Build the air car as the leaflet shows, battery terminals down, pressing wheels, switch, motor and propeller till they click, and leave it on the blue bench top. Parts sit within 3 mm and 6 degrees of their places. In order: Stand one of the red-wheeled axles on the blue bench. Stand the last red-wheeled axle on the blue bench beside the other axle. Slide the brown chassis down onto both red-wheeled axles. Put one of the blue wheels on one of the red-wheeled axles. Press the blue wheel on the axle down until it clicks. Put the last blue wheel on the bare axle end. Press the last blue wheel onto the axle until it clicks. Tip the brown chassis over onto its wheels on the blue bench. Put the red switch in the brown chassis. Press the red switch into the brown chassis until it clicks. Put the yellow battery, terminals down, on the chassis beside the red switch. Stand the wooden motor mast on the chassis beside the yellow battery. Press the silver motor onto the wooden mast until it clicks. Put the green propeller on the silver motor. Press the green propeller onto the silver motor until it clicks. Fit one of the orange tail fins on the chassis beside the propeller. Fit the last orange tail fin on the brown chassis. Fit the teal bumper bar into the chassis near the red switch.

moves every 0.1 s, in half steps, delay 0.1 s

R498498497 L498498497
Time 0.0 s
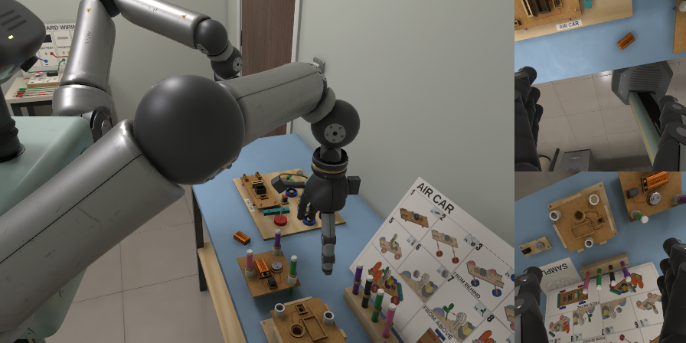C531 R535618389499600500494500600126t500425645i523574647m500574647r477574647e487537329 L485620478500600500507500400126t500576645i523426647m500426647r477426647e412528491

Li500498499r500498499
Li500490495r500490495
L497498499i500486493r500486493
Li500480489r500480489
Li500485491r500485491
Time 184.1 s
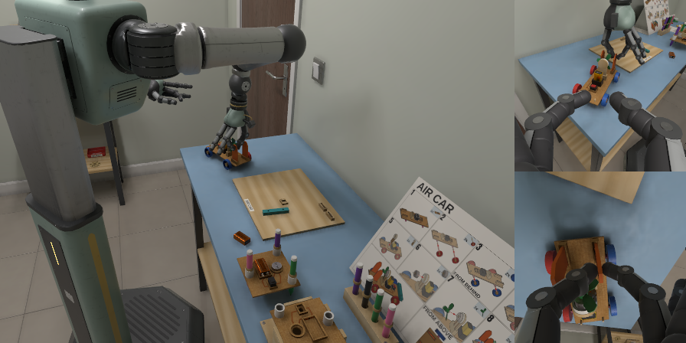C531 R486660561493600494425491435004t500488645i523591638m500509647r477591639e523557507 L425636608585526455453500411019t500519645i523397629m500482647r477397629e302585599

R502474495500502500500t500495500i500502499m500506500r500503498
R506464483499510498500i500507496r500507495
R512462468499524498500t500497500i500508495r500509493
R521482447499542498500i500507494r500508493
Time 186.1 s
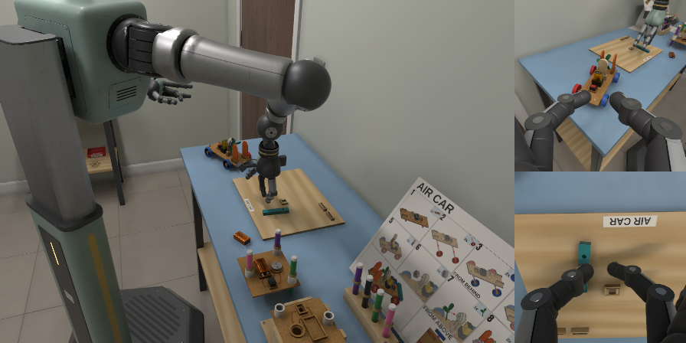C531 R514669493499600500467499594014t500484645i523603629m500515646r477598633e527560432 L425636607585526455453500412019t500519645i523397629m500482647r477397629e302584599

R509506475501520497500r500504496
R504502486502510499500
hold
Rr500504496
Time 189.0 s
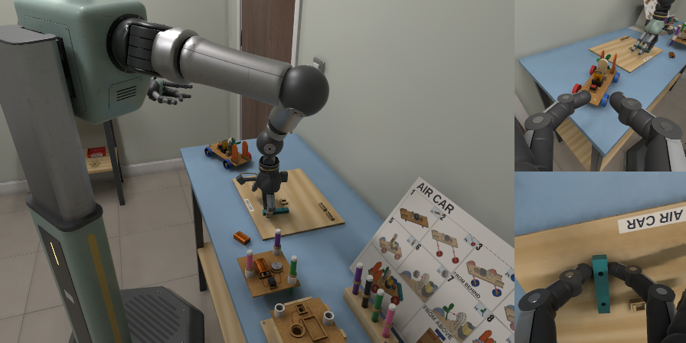C531 R515679489500600500480500598016t500482645i523603629m500515646r477600632e526562431 L425636607585526455453500411019t500519645i523397629m500482647r477397629e302584599

Rt500503500m500499500
Rt500503499i500498502m500495498r500502498
Rt500504498i500494505m500493497r500499501
Rt500505498m500492497r500497502
Ri500494505m500493498r500497503
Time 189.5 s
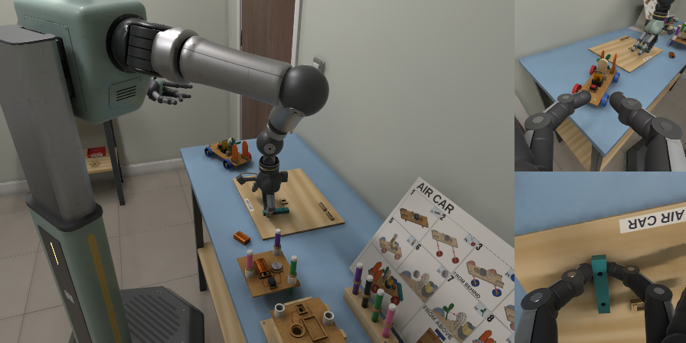C531 R515679489500600500480500598013t500483645i523601631m500514646r477599633e526562431 L425636607585526455453500412019t500519645i523397629m500482647r477397629e302584599

Ri500494505r500497502
R499500498i500494505r500495504
R499494498i500497502
R499482498
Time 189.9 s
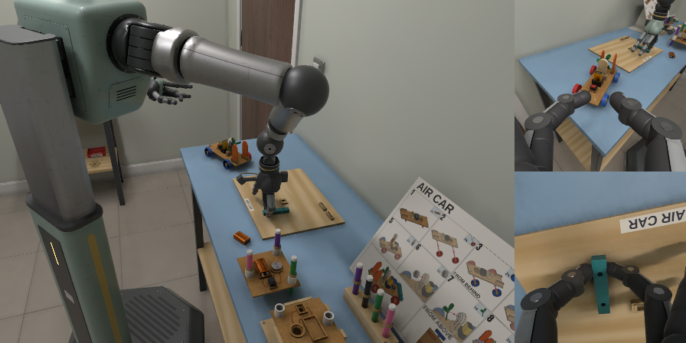C531 R515679489500600500480500598012t500484645i523594637m500514646r477595636e526562431 L425636607585526455453500411019t500519645i523397629m500482647r477397629e302584599

R499458498i500501499r500500499
R499432498
R497408502500498500500r500501499
R495388507500494500500r500495503
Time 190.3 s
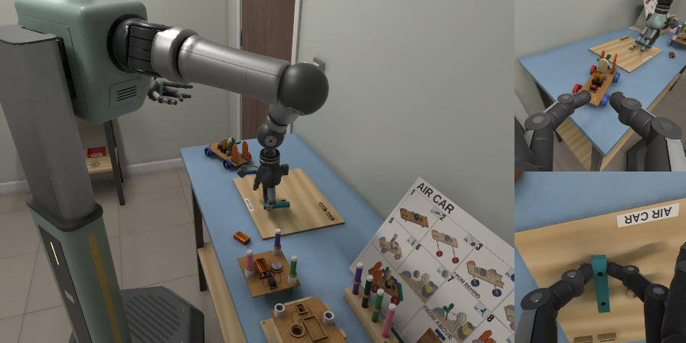C531 R515670489500600500480500598012t500484645i523589640m500514647r477592638e525559427 L425636607585526455453500411019t500519645i523397629m500482647r477397629e302584599

R482394530500492500500
R462424564498490501500e532488567 Le501502502
R447456594498486501500e550490619
R439480609500486500500e548486649
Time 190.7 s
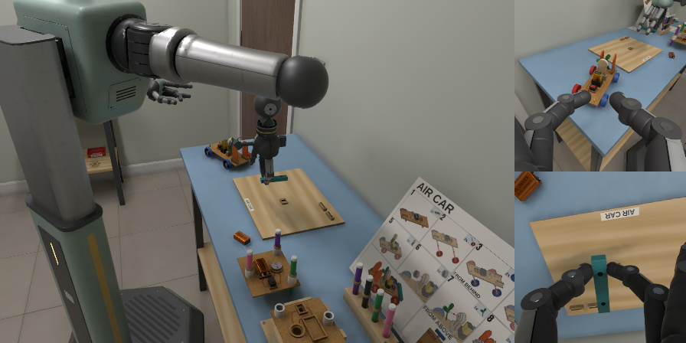C531 R510650496500600501475499597012t500484645i523589640m500514647r477587640e526556429 L425635607585526455453500411019t500519645i523397629m500482647r477397629e302584599

R435496609500486500500e535472661 Le500500500
R434498608500486500500e519466666
R438498603500486500500e499480656
R435500605500486500500e485482655
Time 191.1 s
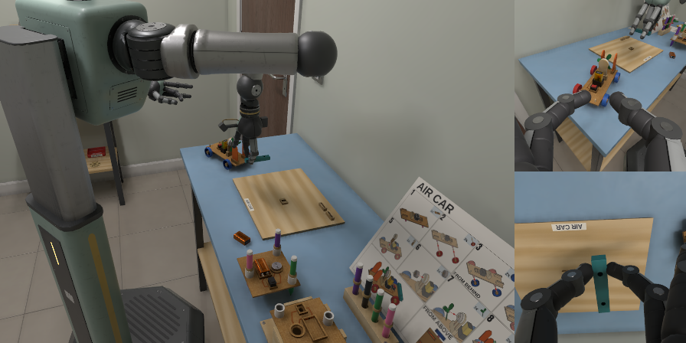C531 R498648520500600500465500594012t500484645i523589640m500514647r477587640e534550463 L425636608585526455453500411019t500519645i523397629m500482647r477397629e302584599

R434500608501486502500e471472649
R437498608501486502500
R438498607502484499500
R437498608502484499500
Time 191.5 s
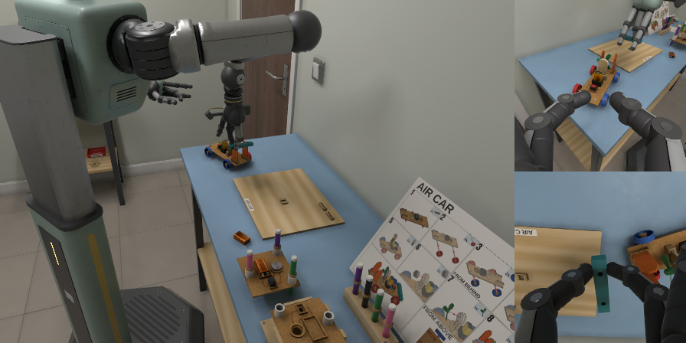C531 R485648543500600500455500589012t500484645i523589640m500514647r477587641e528546494 L425636608585526455453500411019t500519645i523397629m500482647r477397629e302584599

R436500607501486502500e437500608
R437500606501486502500
R439498605502486499500
R439498605502486499500
